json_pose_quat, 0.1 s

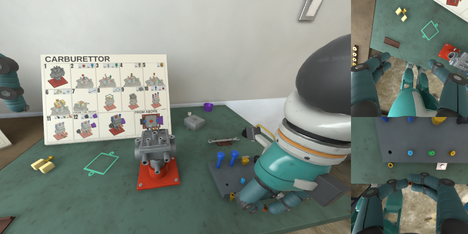R 286 -190 30, 1 0 -100, 6 -100 0, 1, tips 0 -10 129, 12 5 129, -12 11 131. L 370 235 221, 1 0 -100, 34 -94 0, 80, tips 0 49 146, 12 -48 146, -12 -48 146. Base. Head -9 29. Camera 198 -14 281, 87 -13 -48, -15 -99 0
{"right": {"position": [0.286, -0.190, 0.030], "rotation": [0.002, 1.000, 0.031, 0.004], "gripper": 0.001, "thumb": [0.000, -0.010, 0.129], "index": [0.012, 0.005, 0.129], "middle": [-0.012, 0.011, 0.131]}, "left": {"position": [0.370, 0.235, 0.221], "rotation": [0.002, 0.985, 0.174, 0.003], "gripper": 0.080, "thumb": [0.000, 0.049, 0.146], "index": [0.012, -0.048, 0.146], "middle": [-0.012, -0.048, 0.146]}, "base": [0.000, 0.000, 0.000], "head": [-0.150, 0.500]}

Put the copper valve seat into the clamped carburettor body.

{"right": {"position": [0.306, -0.162, 0.059], "rotation": [0.003, 0.998, 0.057, 0.021], "gripper": 0.000, "thumb": [0.000, -0.007, 0.127], "middle": [-0.012, 0.005, 0.128]}, "left": {"gripper": 0.081}, "head": [-0.147, 0.499]}
